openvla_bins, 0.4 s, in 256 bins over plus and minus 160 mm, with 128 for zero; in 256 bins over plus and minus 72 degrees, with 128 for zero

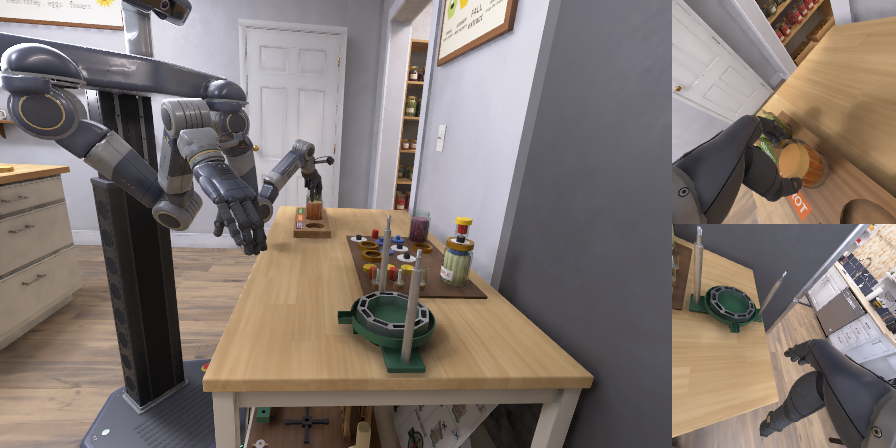R -180 25 582, -5 96 28, 82 20 -53, 96, tips 15 -12 123, 21 106 124, 4 106 125, -13 107 122, -28 104 102. L -93 -117 1377, -5 96 28, -24 26 -93, 55, tips 16 -12 124, 25 -81 125, 7 -82 125, -10 -43 56, -22 -42 51. Base. Camera 406, 5 -96 -28

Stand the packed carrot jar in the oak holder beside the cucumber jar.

128 128 128 128 128 128 255 128 128 128 128 128 128 128 128 128 128 128 128 128 128 128 129 127 128 128 128 128 158 126 159 135 130 112 130 128 111 132 128 128 128 128 128 128 128 128 128
